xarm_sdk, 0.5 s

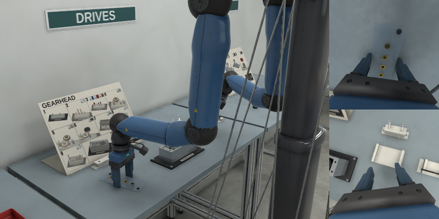R 429 -297 95, 45 22 -87, 44 -90 0, 60. L 410 258 13, 0 0 -100, -20 98 0, 67. Base. Camera -438 994 677, 62 -71 -33, -76 -65 -1
right.set_servo_cartesian([428.5, -297.2, 95.1, -179.8, -30.1, 26.1])
right.set_gripper_position(541)
left.set_servo_cartesian([409.7, 257.6, 12.7, -179.9, 0.1, -168.2])
left.set_gripper_position(610)
base.move(0.0, 0.0, 0.0)

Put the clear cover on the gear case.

left.set_servo_cartesian([408.7, 250.0, 39.5, -179.9, 0.2, -166.2])
left.set_gripper_position(521)
base.move(0.0, 0.1, 0.0)
